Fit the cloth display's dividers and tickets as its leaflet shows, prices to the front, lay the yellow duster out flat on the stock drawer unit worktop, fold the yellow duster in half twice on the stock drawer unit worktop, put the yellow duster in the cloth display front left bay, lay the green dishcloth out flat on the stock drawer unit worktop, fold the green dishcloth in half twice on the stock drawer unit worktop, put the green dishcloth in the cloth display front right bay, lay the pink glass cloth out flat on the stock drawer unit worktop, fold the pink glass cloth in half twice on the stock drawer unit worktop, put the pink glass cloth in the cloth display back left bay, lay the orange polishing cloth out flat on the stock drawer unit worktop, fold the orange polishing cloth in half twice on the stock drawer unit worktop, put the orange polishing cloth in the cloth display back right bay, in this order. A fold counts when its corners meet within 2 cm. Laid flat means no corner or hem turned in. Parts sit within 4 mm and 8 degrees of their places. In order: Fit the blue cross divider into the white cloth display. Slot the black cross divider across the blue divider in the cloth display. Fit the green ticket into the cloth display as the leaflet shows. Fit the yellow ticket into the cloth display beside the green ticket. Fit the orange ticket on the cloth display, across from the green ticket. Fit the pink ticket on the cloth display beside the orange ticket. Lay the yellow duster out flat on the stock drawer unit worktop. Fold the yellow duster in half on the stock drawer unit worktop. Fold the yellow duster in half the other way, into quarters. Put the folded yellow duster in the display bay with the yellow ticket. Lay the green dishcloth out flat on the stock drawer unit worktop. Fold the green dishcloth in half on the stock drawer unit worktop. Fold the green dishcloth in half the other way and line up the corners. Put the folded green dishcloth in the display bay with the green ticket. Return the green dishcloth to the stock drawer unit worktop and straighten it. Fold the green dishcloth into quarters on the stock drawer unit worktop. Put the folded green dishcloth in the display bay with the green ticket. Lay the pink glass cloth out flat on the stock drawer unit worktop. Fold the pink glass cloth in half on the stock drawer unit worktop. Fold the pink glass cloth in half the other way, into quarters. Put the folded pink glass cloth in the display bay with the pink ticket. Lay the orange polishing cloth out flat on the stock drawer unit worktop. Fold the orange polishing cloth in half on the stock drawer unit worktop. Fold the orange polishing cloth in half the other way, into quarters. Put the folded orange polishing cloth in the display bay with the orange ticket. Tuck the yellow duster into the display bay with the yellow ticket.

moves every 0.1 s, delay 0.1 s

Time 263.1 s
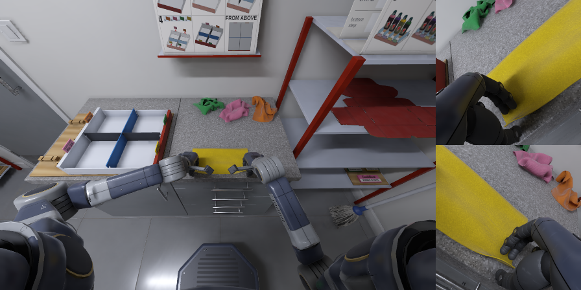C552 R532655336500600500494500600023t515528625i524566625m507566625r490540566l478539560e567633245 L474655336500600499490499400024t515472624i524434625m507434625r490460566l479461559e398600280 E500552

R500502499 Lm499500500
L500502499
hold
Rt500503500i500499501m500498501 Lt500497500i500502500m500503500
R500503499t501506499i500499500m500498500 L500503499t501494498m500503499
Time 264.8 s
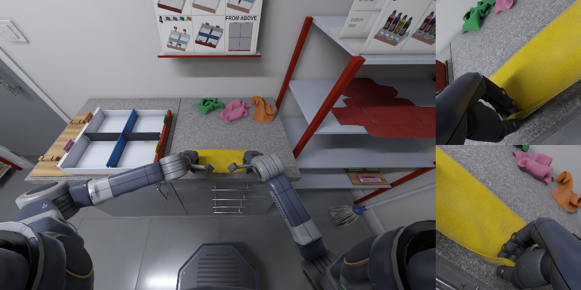C552 R532655338500600500494500600003t515536626i524553626m506554626r490540566l479539560e570632248 L474655338500600500490500400000t515462626i524447626m506447625r490460566l479461560e398600281 E500552

Ri500495499 L500503499t500497499i500500499m500505500
Rt501510497m500496498 Lt500491497i499505498m500503498
Rt502524491i497491496m499488495r500500498l500500498 Lt502477491i497512496m499509495r500500497l500500498
Rt504537483i495486493m498483492r500500497 Lt504464483i495518493m499514491l501500497
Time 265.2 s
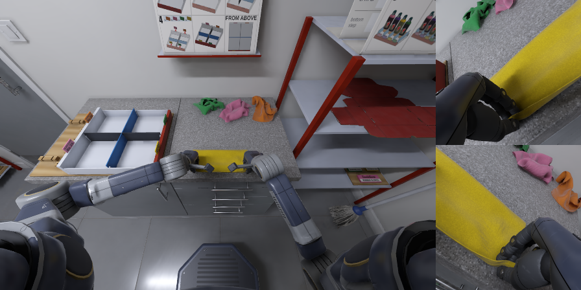C552 R532655338500600500494500600001t515536625i524550625m507553625r490540566l479539560e570632248 L474655337500600500490500400000t515462625i524448626m506449625r490460566l479461560e398600281 E500552

Rt505540479i495484491m498481489r500500497l501500497 Lt505459478i494520491m498517489r500500497
Ri496483491r500500497 Lr500500497l501499497
Ri497483491r500500497l501500497 Li492518491m499510493r500500497
Rr500500497 Lt503462479i492519491r500500497l500500498
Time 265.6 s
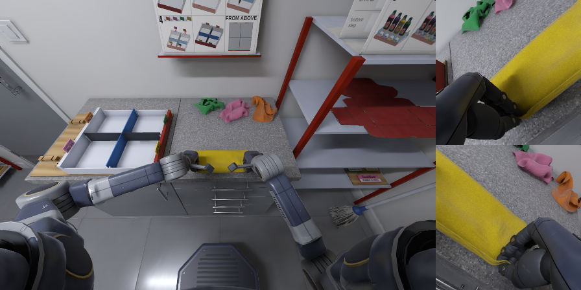C552 R532655338500600500494500600000t515541624i524549624m506550624r490540562l479539556e570632248 L474655337500600499490499400000t517457625i525450626m506456622r490460562l479460556e398600281 E500552

Ri495485492r500500497l500500498 Lr500500497l500500498
Rr500501497l500500498 Ll500500498
Rl500500498 Lt503462479r500499497l500499498
Rr500501498l500501498 Ll500499498
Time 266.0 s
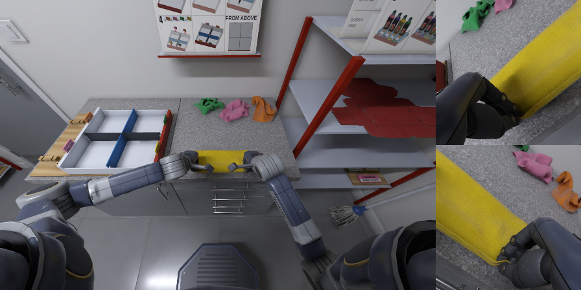C552 R532655338500600500494500600000t515541624i523549624m506549624r490541558l479539553e570632248 L474655337500600499490499400000t517457625i525450626m506456622r490460559l479460553e398600281 E500552

R501500500 L499499501
R500493502r499501498l500501499 L499493503500499500500m498511494r500499499l500499499
R500486507501500499500l500501499 L499486508l500499499
R501480513r500501499 L500481514501500500500t503462479r499499499
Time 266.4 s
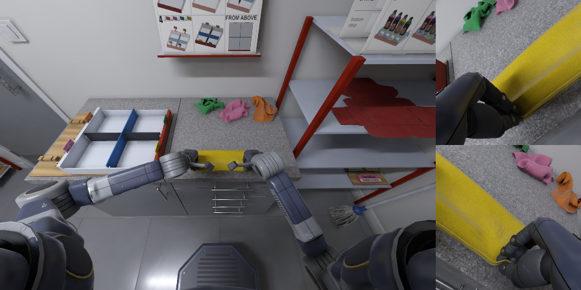C552 R532652339500600500494500600000t515542624i523549625m506549624r490541556l479541552e573631252 L474652339500600499491499400000t517457625i525450626m506457622r490459557l478458551e398599282 E500552

R501478516502500500500m499485491r500502499l500501499 L500478517502500500500t503461479i492520490r499499499
R501478519 L500478519502500500500m498510493
R501479520502500501500 L500479520502500500500m498511493r500499499e502487513
R500479521503500501500 L500480520502500500500e502486513
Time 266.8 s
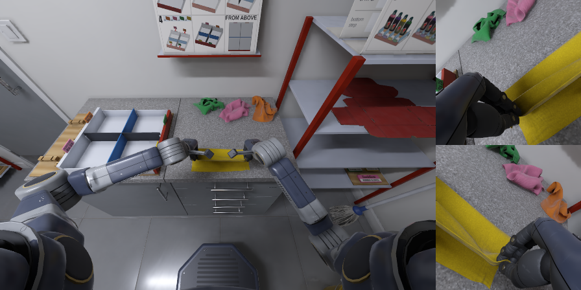C552 R532643347500600502494498600000t515542624i523549625m506549624r490543556l478542551e580626266 L474643347500600501491501400000t518456625i526449626m506457622r490458556l478458551e399594287 E500552

R500480521 L500480521502500500500e502488512
R500480521502500500500 L500480521502500500500m498511492e503489511
R501481521502500500500 L500481521502500499500e504489511
R501481521502500500500 L500482521502500499500e504489511
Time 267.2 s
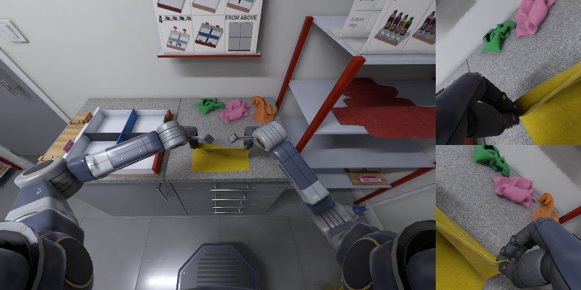C552 R532634357500600505494495600000t515542624i523549625m505549624r490543556l478542551e582619277 L474635357500600504491504401000t518456625i526449626m506457622r490457556l478458551e401589292 E500552

R500485522 L500484522502500500500e506490511
R500490523501500500500 L500489523e507492511
R501497524 L500497523e508495509
R500506524 L500506524501500500500e510499508
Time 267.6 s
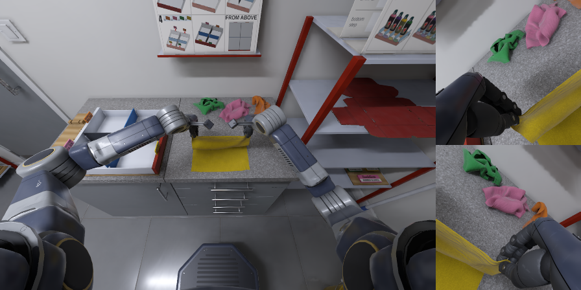C552 R532630368500600506494495600000t515542624i523549625m505549624r490543556l478542551e582613286 L474630367500600505491505401000t518456625i526449626m506457622r490457556l478458551e403585296 E500552

R500512524501500500500 L500512524e511502507
R500517522 L500517521e511505506
R501517517 L500517517
R500513512 L499513512
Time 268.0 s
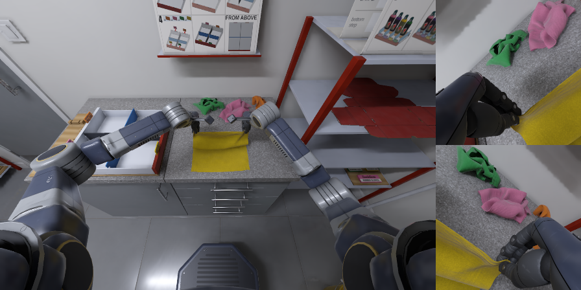C552 R532637378500600506494494600000t515542624i523549625m505549624r490543556l478542551e580611290 L474637377500600506491506401000t518456625i526449626m506457622r490457556l478458551e408587299 E500552

R500507507 L500507507
L500502502
hold
R501500498
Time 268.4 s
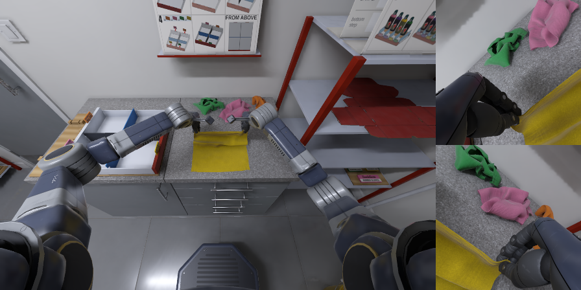C552 R532639380500600506494494600000t515542624i523549625m505549624r490543556l478542551e580611290 L474639379500600506491506401000t518456625i526449626m506457622r490457556l478458551e409588299 E500552

hold
R500502502501500500500 L499502502
R500505506 L499504506501500500500
R500508512501500500500 L500507511
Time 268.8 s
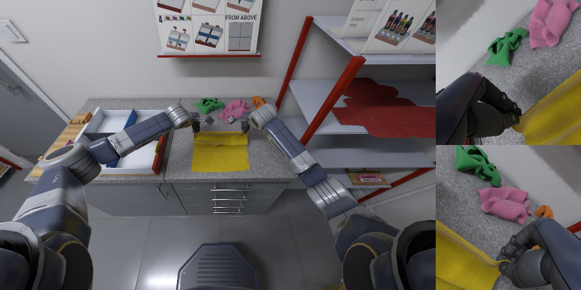C552 R532640381500600507494493600000t515542624i523549625m505549624r490543556l478542551e579611290 L473640381500600506491506401000t518456625i526449626m506457622r490457556l478458551e410588300 E500552

R500510517502500500500 L501511516502500500500
R500512520 L500513519
R499513520502500500500 L500513520502500499500
R499512520 L500512520502500499500e514500508
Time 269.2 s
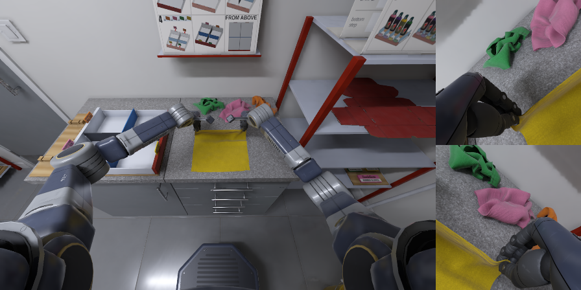C552 R532645389500600508494492599000t515542624i523549625m505549624r490543556l478542551e577610293 L473645388500600508491508401000t518456625i526449626m506457622r490457556l478458551e414589301 E500552

R500511521502500500500 L500511520e516498510
R500510522 L500510522e520498510
R500510522 L500510522501500500500e522499510
R501509519 L500509519
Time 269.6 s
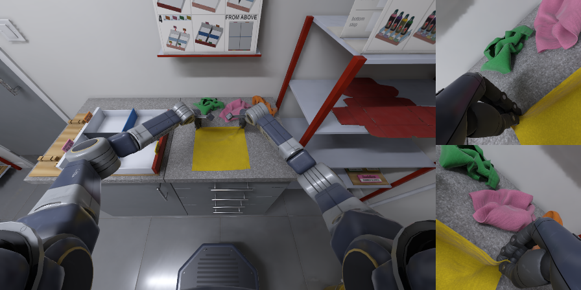C552 R531650400500600510494490599000t515542624i523549624m505549624r490543556l478542551e571605300 L473651399501600509491509401000t518456625i526449626m506457622r490457556l478458551e423588306 E500552

R500507513 L500506513
R500503507 L500502507
L500500502
hold
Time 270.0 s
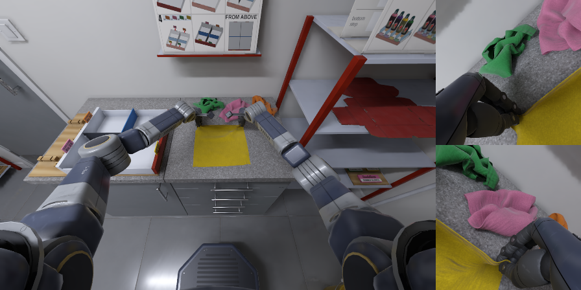C552 R531653404500599510494490599000t515542624i523549624m505549624r490543556l478542551e569603302 L473653403501600509491509401000t518456625i526449626m506457622r490457556l478458551e427588308 E500552

L500499498
hold
hold
R500495494 L500495494
R501490488e509501496 L500489488
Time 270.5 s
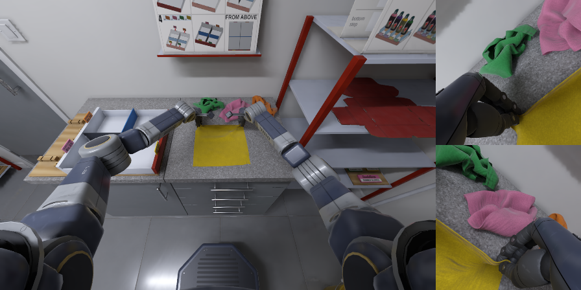C552 R531652404500599510494490599000t515542624i523549624m505549624r490543556l478542551e569603301 L473652403501600510491510401000t518456625i526449626m506457622r490457556l478458551e426588307 E500552

R501485483 L500484482
R501483479500499500500 L501481478
R501484479 L501481476501499500500
R500485480500499500500 L501481476
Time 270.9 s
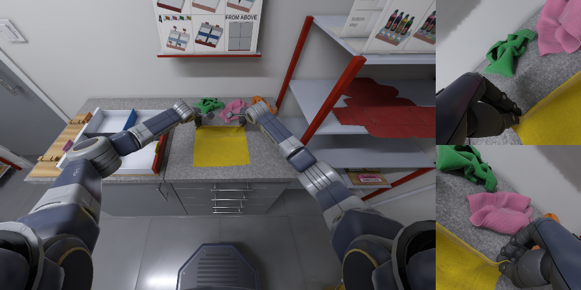C552 R532646397500599511493489599000t515542624i523549624m505549624r490543556l478542551e575606297 L474646396501599510491510401000t518456625i526449626m506457622r490457556l478458551e418588304 E500552

R500485481 L501481477e485494495
R501484481500499500500 L501481478
R501484480 L501481477500500500500
R501485479501499500500 L501481475
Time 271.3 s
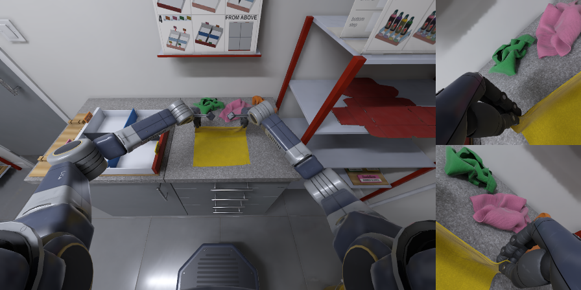C552 R532640390500599511492489599000t515542624i523549624m505549624r490543556l478542551e578608294 L474639387501599511492511401000t518456625i526449626m506457622r490457556l478458551e412586302 E500552

R501489478 L501485474500499500500
R501493476500499500500 L501491473e490499493
R501498473 L500498472500499500500e490502492
R501503472500499500500e506512482 L500503472e491507490
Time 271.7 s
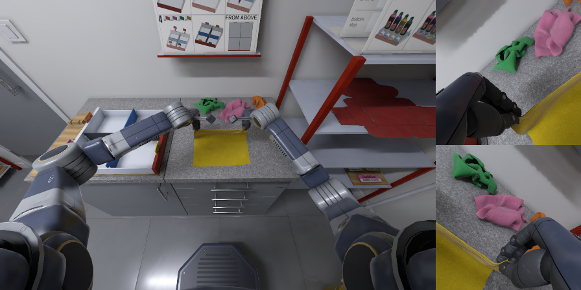C552 R532636379499599513491487599000t515542624i523549624m505549624r490543556l478542551e581614286 L475632375501599512493512401000t518456625i526449626m506457622r490457556l478458551e406587297 E500552

R501510476e504512481 L501511474500500500500e494511489
R501515480500499500500e500512480 L501517477e496513489
R500517482e498513480 L501521479500500500500e497514489
R500517482e497513480 L501521479e498514489
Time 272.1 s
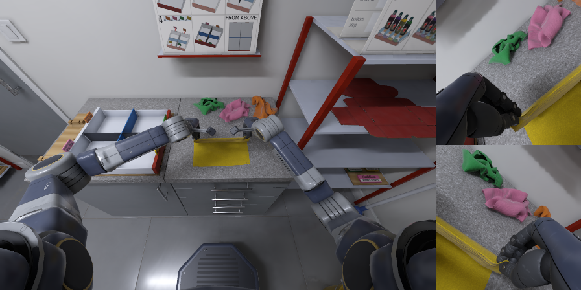C552 R533641369499599513490487599000t515542624i523549624m505549624r490543556l478542551e582620277 L475638364501599512494512401000t518456625i526449626m506457622r490457556l478458551e403592292 E500552

R500517482t505534481e496512479 L501520479e498514488
R500516482500499500500e495512478 L500520478e498514487
R501516482e494512477 L500520478e498514486
R501516483e494511477 L501519479500499500500e499513487
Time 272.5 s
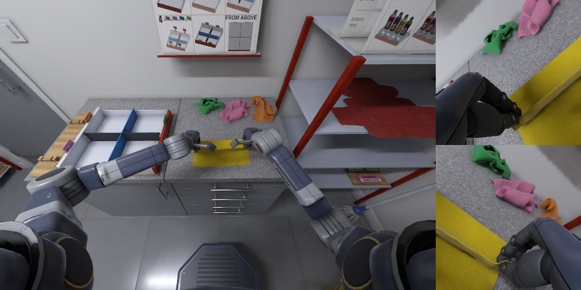C552 R533648362499599513489487599000t515542624i523549624m505549624r490543556l478542551e580625267 L475647355501599512494512401000t518456625i526449626m506457622r490457556l478458551e402599286 E500552

R500513486501500500500e494508481 L500515484e499510490
R500508490 L500511488e499506493
R501504495
L500501498
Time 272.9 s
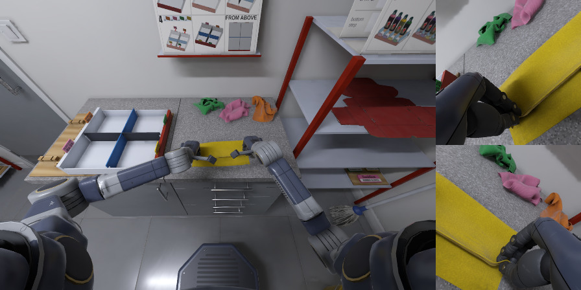C552 R533653357499599514489486598000t515542624i523549624m505549624r490543556l478542551e578628261 L475653350501599513494513401000t518456625i526449626m506457622r490457556l478458551e402602283 E500552

hold
hold
L500500499501500500500
R500500498
R500499497 L500498498
